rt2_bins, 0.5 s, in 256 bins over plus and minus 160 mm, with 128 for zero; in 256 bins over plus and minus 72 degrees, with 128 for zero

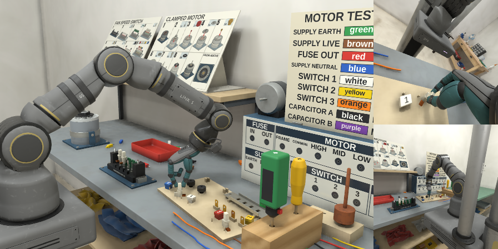R 444 -65 48, 0 0 -100, -76 65 0, 0, tips 13 31 105, 13 50 105, 5 37 62. Base. Camera -135 -810 442, 61 76 -23, 78 -63 0

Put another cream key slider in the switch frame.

0 127 140 144 128 127 111 255 128 130 127 128 126 128 128 128 125 128 128 128
